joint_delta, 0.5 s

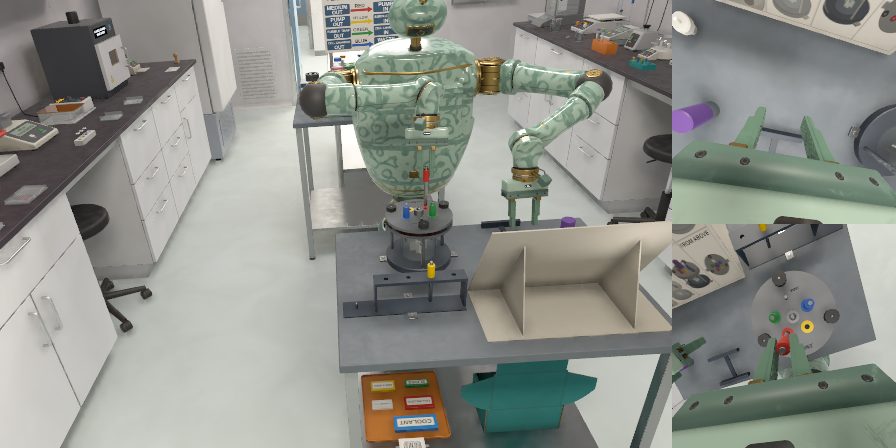R joints 108 18 -92 116 119 -113 143, 425 -29 251, 29 -4 -96, -15 -99 0, 16. L joints 103 49 -114 112 95 -78 90, 485 230 109, 20 1 -98, 0 -100 -1, 50. Torso joints 309. Base. Camera 1685 -284 821, -87 0 -49, 4 100 -7

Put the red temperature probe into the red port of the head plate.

R491506499507487506500484 B500500500
